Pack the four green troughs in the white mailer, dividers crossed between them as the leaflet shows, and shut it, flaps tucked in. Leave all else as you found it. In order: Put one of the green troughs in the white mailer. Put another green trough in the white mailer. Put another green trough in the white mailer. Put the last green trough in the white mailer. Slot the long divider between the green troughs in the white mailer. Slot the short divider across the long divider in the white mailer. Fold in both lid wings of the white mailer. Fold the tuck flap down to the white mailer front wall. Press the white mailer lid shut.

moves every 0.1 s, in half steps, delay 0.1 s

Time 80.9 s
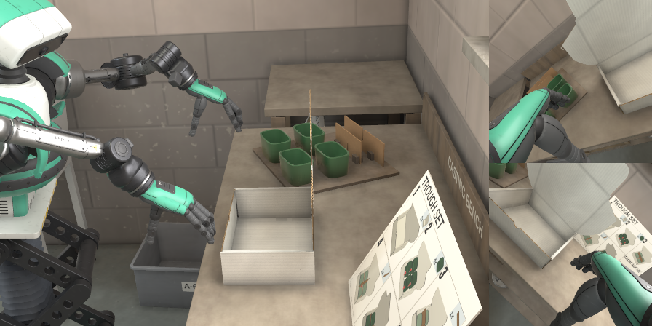C526 R455670522499600500599501512096t515488623i521606624m504606625r487607622l472604602e370581475 L471658630500600500401500488096t515512623i521394624m504394625r487393622l472396602e407638697

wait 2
Li501500500r500511501l500502501
Li502500500m501500500r500542494l502524507
Li502500500m502500500r502563467l506554496
Lr503550448l507560468
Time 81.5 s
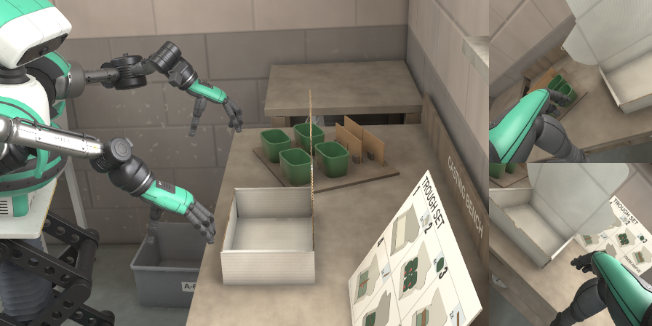C526 R455670522499600500599501512096t515488623i521606624m504606625r487607622l472604602e370581475 L471658630500600500401500488096t515512623i522395624m505394625r487424620l473412608e407638697

Ll505537455
Ll501510465
Ll500500486
Li501502501r500499495l500499494
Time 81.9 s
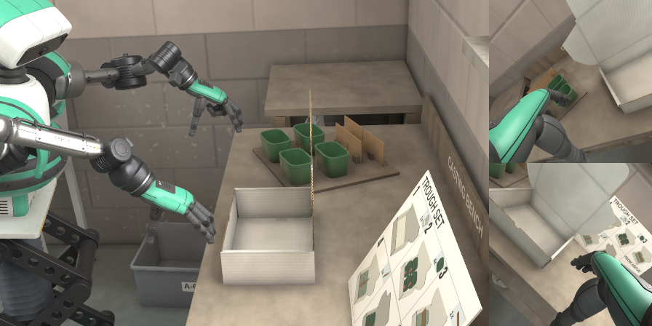C526 R455670522499600500599501512096t515488623i521606624m504606625r487607622l472604602e370581475 L471658630500600500401500488096t515512623i523394624m506394625r490461571l478461564e407638697

R502500476 L507508513501494494500t500494501i501509501m500506500
R507500438 L518520532504482485500t500489501i500514501m500512500
R511498416 L522528544508474480500t500488501i500512500m500512500
R510498409 L524528547509474479500t500487500i500510500m500512500
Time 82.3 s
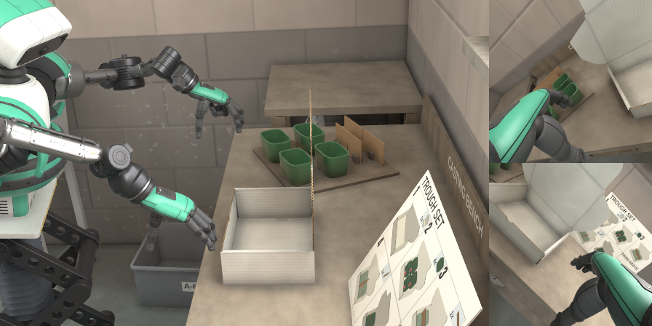C526 R456671513499600500599501512096t515488623i521606624m504606625r487607622l472604602e368580477 L473661634507600503402508480084t515504624i524407626m506403625r490460566l479461560e405639699

R511498406 L526528546508474477500t500488500i500511500m500512500
R512500407 L526530546506474478500t500487500i500511500m500512500
R510500409 L526530546506472478500t500487500i500511500m500512500
R509500410 L526530546508472477500t500489500i500512500m500512500
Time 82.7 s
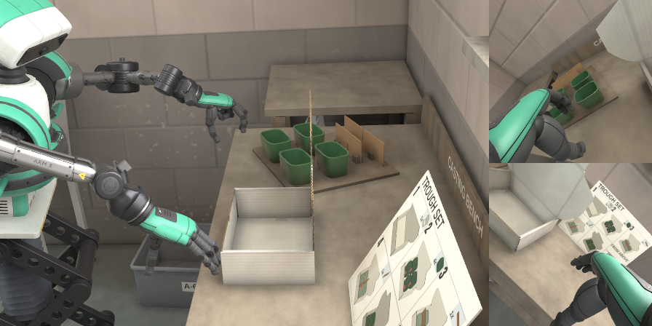C526 R459671494499600501599501512096t515488623i521606624m504606625r487607622l472604602e362582475 L480667645522597511411524462055t515488624i524420626m506418625r490460566l479461560e401642701

R506500434 L519522533507480483500t500490500i500513500m500512500
R503500470 L508510514t500491500i500506500m500511500
Lt500492500i500505500m500505500
Lt500497500m500504500
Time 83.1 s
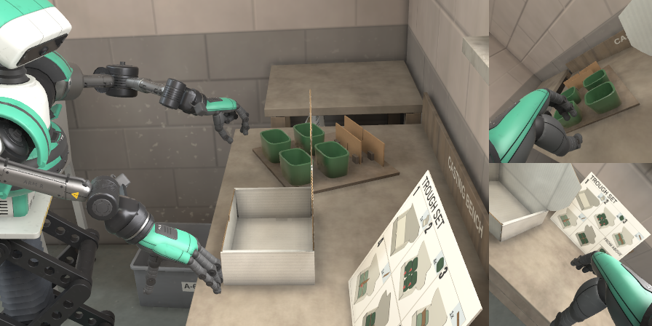C526 R460671482499600501599501512096t515488623i521606624m504606625r487607622l472604602e359589471 L483671650530594517419534453029t515476624i524432626m506432625r490460566l479461560e400645701

L500500500t500501500m500501500
R499498498 Lt500493499i499504499m500505499r500500499l500500499
Lt500499500i500501500m500501500r499500500l501500500 B501501499
Lt500493499i500503499m500503499r500500499l500500499 B506508491
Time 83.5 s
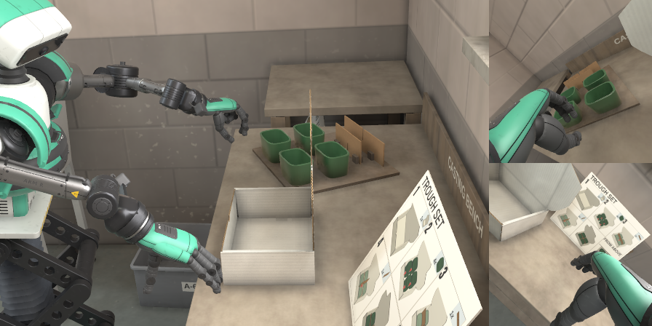C526 R460670482499600500599501512096t515488623i521606624m504606625r487607622l472604602e359589471 L483671650530594517419534453020t515471624i523436625m506436625r490460566l479461559e400645701

Lt500501500i500498500m500498500r500500501l500500501 B515519479
Li500498500 B525529467
B532536459
B535539455
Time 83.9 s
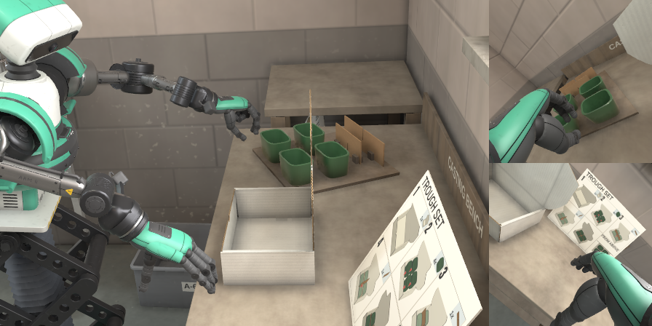C526 R458670484500600500600500505096t515488623i521606624m504606625r487607622l472604602e358589479 L494670650531594515416535459021t515471624i523435625m506435625r490460567l478461560e412645705

Lr500500499 B533538456
B527532463
B519522474
B509510488
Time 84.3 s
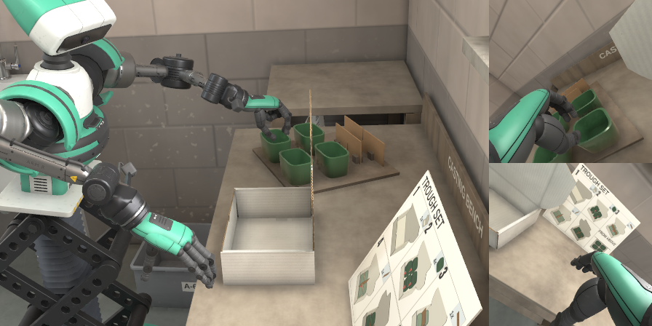C526 R458670489499600500600501493096t515488623i521606624m504606625r487607622l472604602e356589496 L513671650532594511411534469022t515471624i524435625m506434625r490460566l478461560e438645714

hold
hold
hold
hold
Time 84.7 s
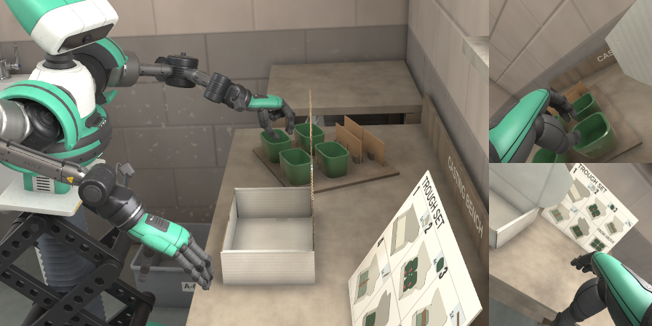C526 R456670488499600500600501492096t515488623i521606624m504606625r487607622l472604602e356589499 L514670648533594511411535471022t515471624i524435625m506434625r490460566l478461560e443645715

hold
hold
hold
hold
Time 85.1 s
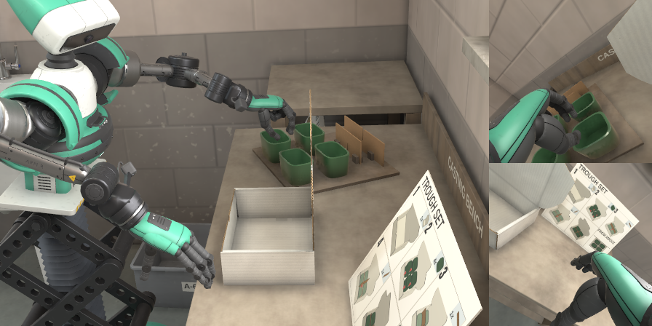C526 R457670489499600500600501492096t515488623i521606624m504606625r487607622l472604602e356589499 L514671649533594511411534470022t515471624i524435625m506434625r490460566l478461560e443645715

hold
L502524503
L501548504
L499558506
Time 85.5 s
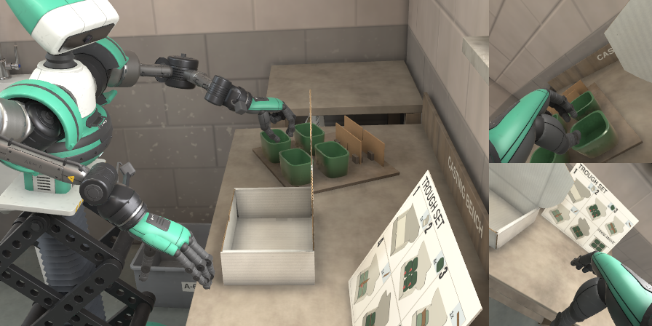C526 R457670489499600500600501492096t515488623i521606624m504606625r487607622l472604602e356589499 L514674649532594511411534471022t515471624i524435625m506434625r490460566l478461560e442646715

L501554504500498500500
L501532504
L500510500
L500500500
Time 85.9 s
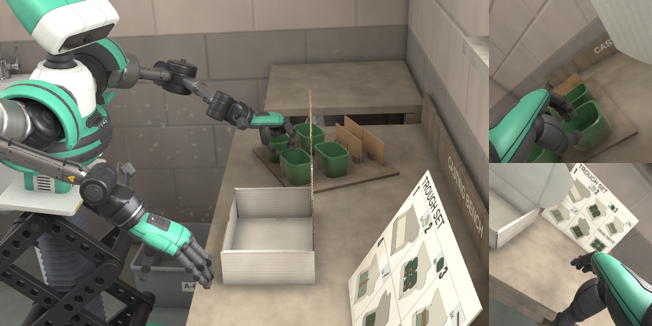C526 R457670489499600500600501492096t515488623i521606624m504606625r487607622l472604602e356589499 L514683650532594511411534470022t515471624i524435625m506434625r490460566l478461560e441649715

hold
L500504500
L500530503500504500500
L501554504500506500500t500498500i500502500m500502500e487508509
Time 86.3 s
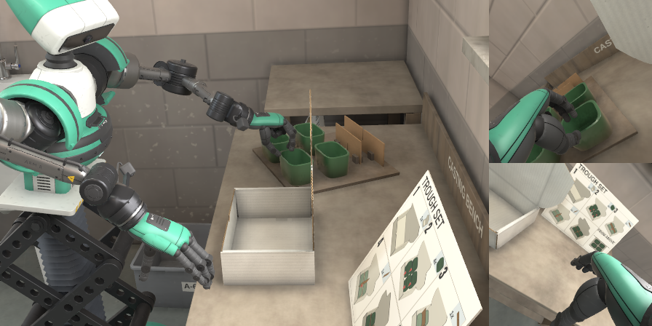C526 R457670489499600500600501492096t515488623i521606624m504606625r487607622l472604602e356589499 L514684650533594511411534470022t515471624i524435625m506434625r490460566l478461560e441650715

L501550504500504500500t500496500i500505500m500504500
L500530503m500504500
L498520501500502500500t500496500i500505500m500504500
L500516500t500497500i500505500m500504500
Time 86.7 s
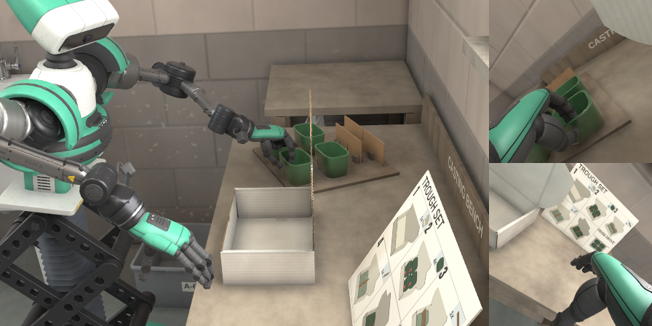C526 R457670489499600500600501492096t515488623i521606624m504606625r487607622l472604602e356589499 L514694651533594510410534473014t515468624i524439625m506438625r490460566l478461560e439652716

Lt500497500i500505500m500504500
L500502500t500497500i500505500m500504500
Lt500497500i500505500m500504500
Lt500496500i500505500m501504500
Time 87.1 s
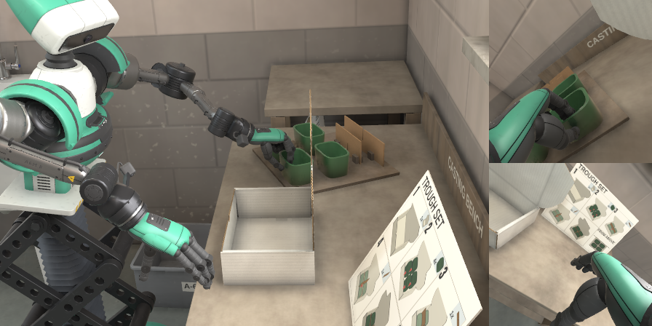C526 R457670489499600500600501492096t515488623i521606624m504606625r487607622l472604602e356589499 L514695651533594510410534473005t515464624i524445626m506443625r490460566l478461560e438652716

Lt500496500i500500499m501505500
Lt499500500i499502499m500503500
Lt501485494i497511496m499506496r500500499l500500498
Lt504470485i496518492m498513491r500500497
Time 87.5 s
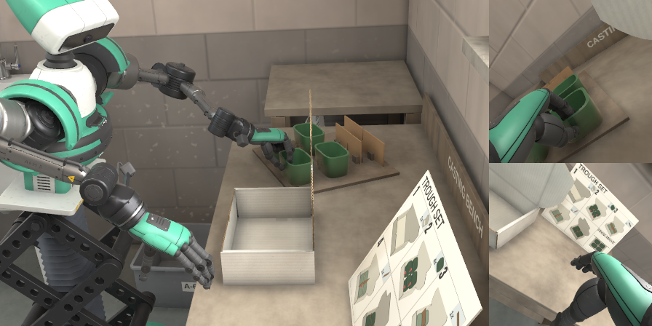C526 R457670489499600500600501492096t515488623i521606624m504606625r487607622l472604602e356589499 L514695651533594510410534473002t515463625i524445626m507446626r490460566l478461560e438652716

Lt506460477i494523489m498518488l501500497
Lt506462478r500500497
Li491519490r500500497l501499497
Li493520490r500500497
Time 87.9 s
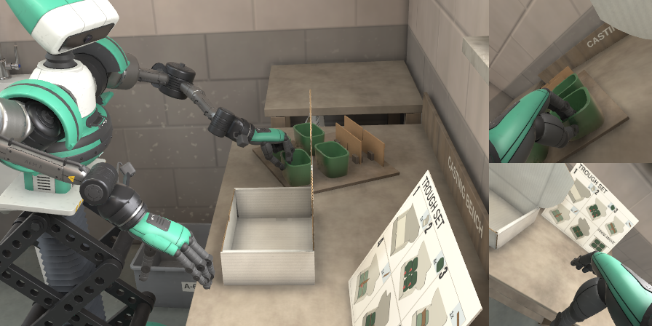C526 R457670489499600500600501492096t515488623i521606624m504606625r487607622l472604602e356589499 L514695651532594510410534473000t515461624i525448626m506446625r490460562l479461557e438652716

Li493521489r500500497l500500498
L500496500r500499497l500500498
hold
Lr500499498l500499498
hold
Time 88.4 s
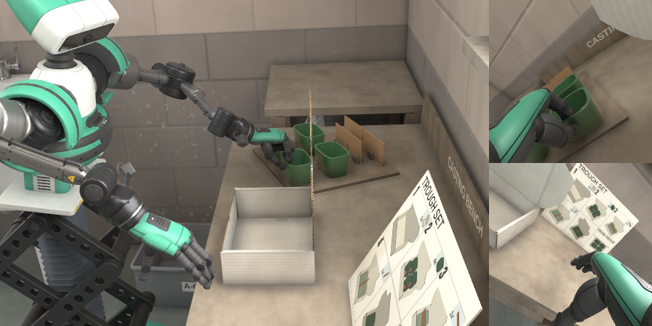C526 R457670489499600500600501492096t515488623i521606624m504606625r487607622l472604602e356589499 L514695651532594510410534473000t515460623i524448626m507446625r490459558l479460553e438652716

hold
L500470500m498519488r499499499l500499499
L500442500
L500414500
L498400497r500499499l500500499e515466504
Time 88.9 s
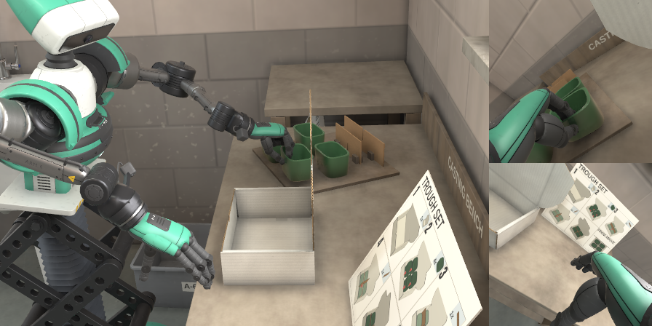C526 R457670489499600500600501492096t515488623i521606624m504606625r487607622l472604602e356589499 L515690651533594510410534473000t515460623i524448626m506447625r490458557l478458552e439651717

L486410478500502500500e521470495
L473438455500506500500e525486480
L459466429500508500500e530502463
L447488413501510502500e534512448
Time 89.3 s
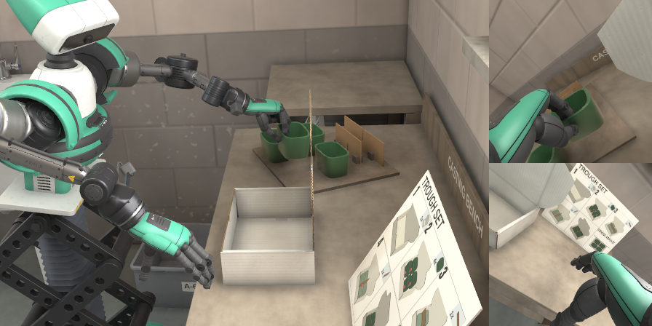C526 R457670489499600500600501492096t515488623i521606624m504606625r487607622l472604602e356589499 L512672646533594509409534475000t515460623i524448626m506447625r490458556l478458551e443645715

L447496403501512502500e537516439
L450498400500512500500e537516431
L459498399498512501500e535514423
L468498397498512501500e532508418
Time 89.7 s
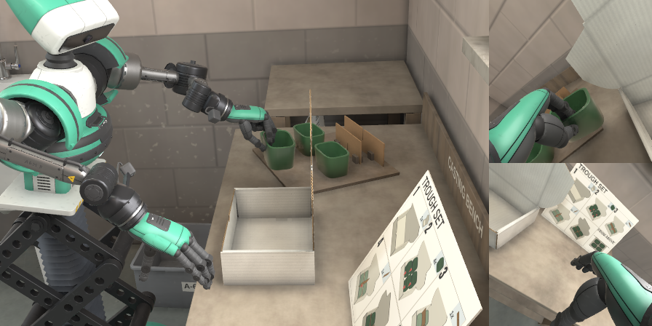C526 R457670489499600500600501492096t515488623i521606624m504606625r487607622l472604602e356589499 L501671626532594507407533483000t515460623i524448626m506447625r490458556l478458551e450648702

L475500397501512502500e528506413
L483498394500512500500e524504411
L487498393498512501500e519500410
L492496393498512501500e513496412
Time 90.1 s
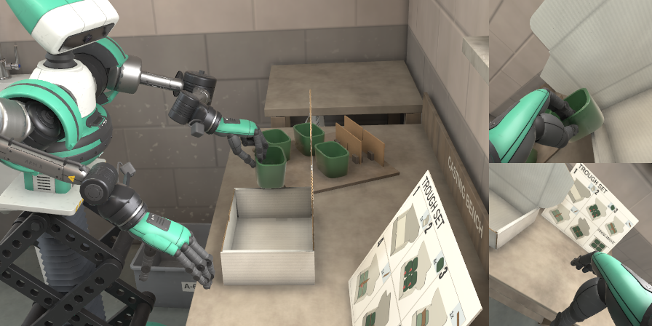C526 R457670489499600500600501492096t515488623i521606624m504606625r487607622l472604602e356589499 L495671603531595504406532491000t515460623i524448626m506446625r490458556l478458551e457650683

L493498394500512500500e507494411
L492498393500512500500e501492413
L492498393498512501500e496490412
L492498393498512501500e494474416
